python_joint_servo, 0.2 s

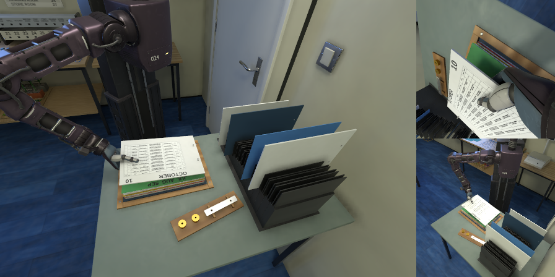R joints -8 88 -77 117 89 41 129, 253 -294 89, 81 59 -1, 12 -17 -98, 1, tips 13 33 104, 18 48 106, 3 46 105, -11 43 102, -24 43 92. Torso joints 738. Base. Camera 703 -518 660, -39 61 -70, 81 59 6
arm.servo_j([-0.144, 1.539, -1.342, 2.040, 1.548, 0.721, 2.245])
arm.gripper.move(0.001)
arm.move_thumb(0.013, 0.033, 0.104)
arm.move_index(0.018, 0.048, 0.106)
arm.move_middle(0.003, 0.046, 0.105)
arm.move_ring(-0.011, 0.043, 0.102)
arm.move_little(-0.024, 0.043, 0.092)
torso.move(0.738)
base.move(0.000, 0.000, 0.000)

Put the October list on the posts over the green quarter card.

arm.servo_j([-0.155, 1.628, -1.350, 2.079, 1.631, 0.632, 2.233])
arm.gripper.move(0.007)
arm.move_thumb(0.013, 0.029, 0.104)
arm.move_index(0.018, 0.053, 0.106)
arm.move_middle(0.003, 0.050, 0.105)
arm.move_ring(-0.011, 0.047, 0.102)
arm.move_little(-0.025, 0.047, 0.092)
